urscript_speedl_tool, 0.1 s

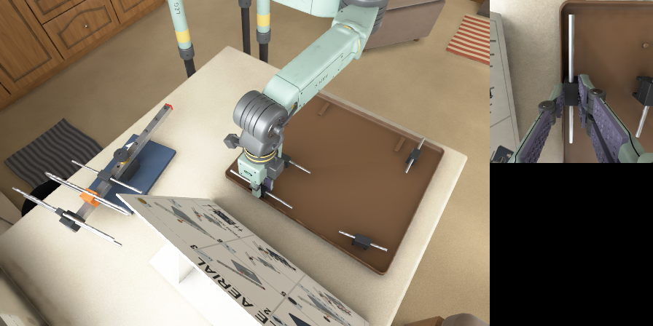R 9 634 339, 0 100 0, 59 0 81, 18. Base. Camera 671, -4 84 54, 100 4 0

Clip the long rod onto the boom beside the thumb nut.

speedl(in_tool([0.000, 0.000, -0.110, 0.00, 0.00, 0.00]), a=5)
rq_move(239)
set_base([0.000, 0.000, 0.00])
